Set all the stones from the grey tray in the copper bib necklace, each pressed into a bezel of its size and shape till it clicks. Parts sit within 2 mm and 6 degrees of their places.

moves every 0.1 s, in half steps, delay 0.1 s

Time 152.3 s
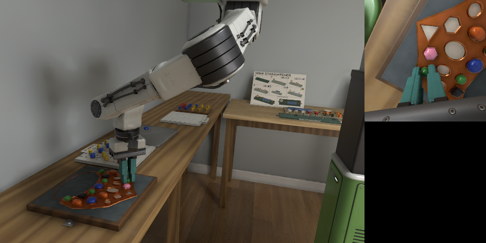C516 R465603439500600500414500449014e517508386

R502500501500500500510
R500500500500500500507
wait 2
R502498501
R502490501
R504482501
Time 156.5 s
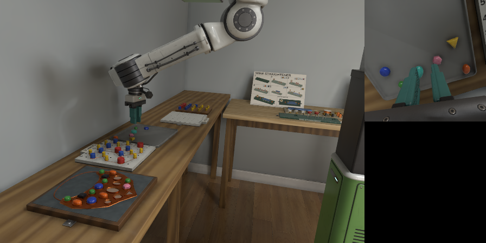C516 R450594565501600500455500411024e462526484

R487534582500490503500
R488534562500492503500
R491528543502494501500
R493516520
hold
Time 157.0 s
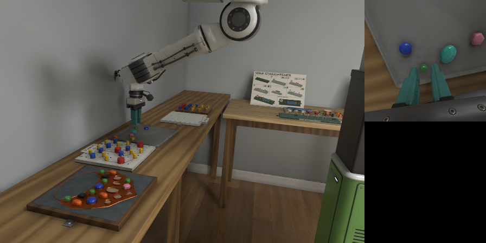C516 R448601584500600499462499407024e469526507

hold
hold
hold
hold
R500512500
R500526500
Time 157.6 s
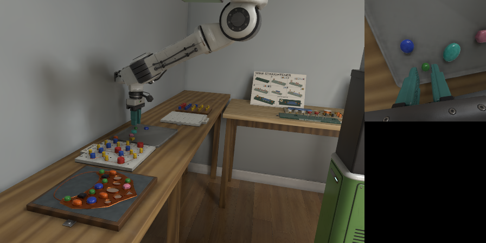C516 R447603586500600500463500407024e469526508

R500526500
R499518502
hold
hold
hold
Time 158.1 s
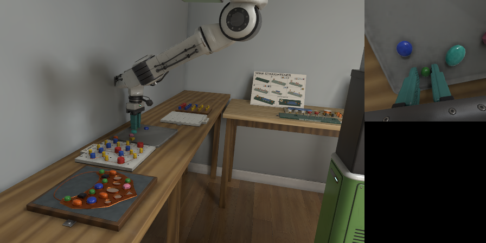C516 R447608586500600500463500407024e471528509

R501500498500498500476
hold
hold
hold
hold
hold
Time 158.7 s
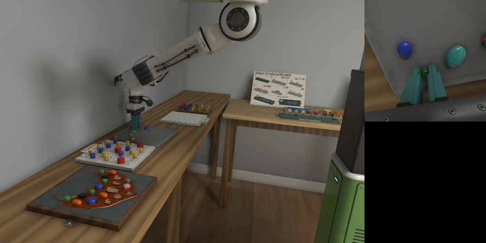C516 R447608586500600500464500407014e471528509

R500496500
R500484500
R500468497e485484490
R502456473500502500500e473484461
R503450445500504500500
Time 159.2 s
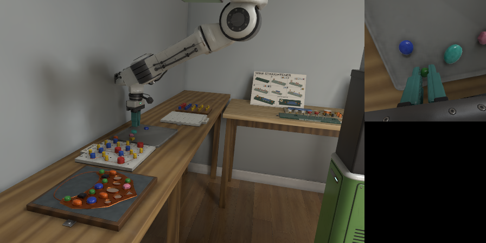C516 R447604585500600500464500407014e470527508

R503454418498504499500
R505460403498504499500
R509474393498504499500e480508387
R508486388498506499500e490508384
R507496386e500510385
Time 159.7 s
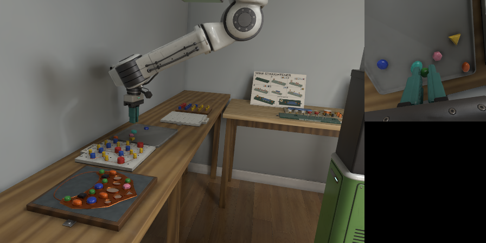C516 R449594561499600500460500408014e462527483

R507498386498504499500e508510388
R508500388498506499500e514508390
R508500388e521504391
R507500386498504499500e526498392
R505500388498506499500e531496395
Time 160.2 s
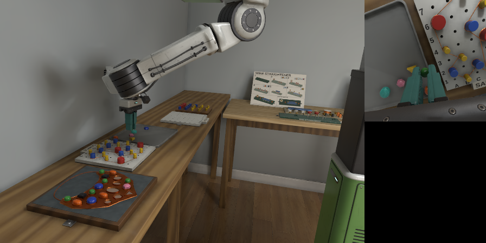C516 R451594532500600500456500410014e465529453

R505500388e539494395
R507500389500504500500e544490398
R507500389500504500500e549486402
R507500389498506499500e553482406
R507498389498506499500e558480410
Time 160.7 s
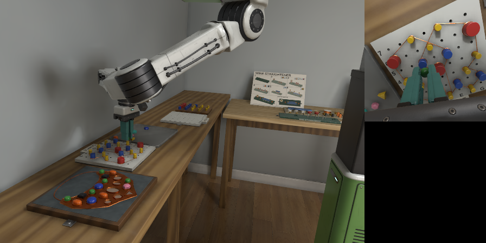C516 R452594502499600500452500412014e475527426

R507498389e562478414
R507500386500504500500e567474418
R507500389500506500500
R507500389
R507500389498504499500
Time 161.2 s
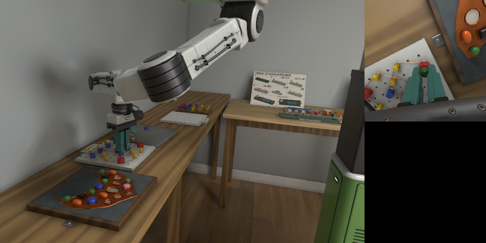C516 R454594472500600500448500415014e493521403

R505500388498504499500
R507498389500504500500e572466451
R507498389500504500500
R507500389500506500500
R507504389500506500500
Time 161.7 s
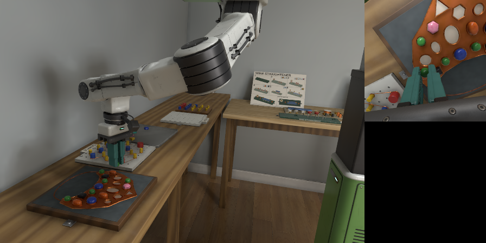C516 R456594442500600500445500417014e512513389

R507506389
R508514397500504500500e547482483
R505520409500504500500e536490489
R504520429
R503516452500502500500
